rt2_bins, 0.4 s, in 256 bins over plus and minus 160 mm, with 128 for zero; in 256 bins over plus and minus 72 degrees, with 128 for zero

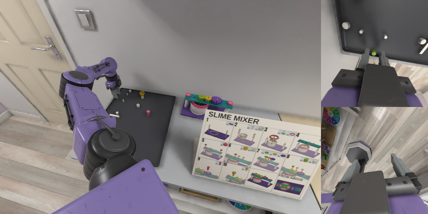R 347 -376 240, 0 0 -100, 0 -100 0, 94. L 217 810 41, 0 0 -100, -70 -71 0, 31. Base. Head 58 46. Camera 92 68 647, 37 59 -72, 85 -53 0

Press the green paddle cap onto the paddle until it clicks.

0 128 128 128 128 128 128 0 128 128 113 128 128 128 172 128 128 128 128 128
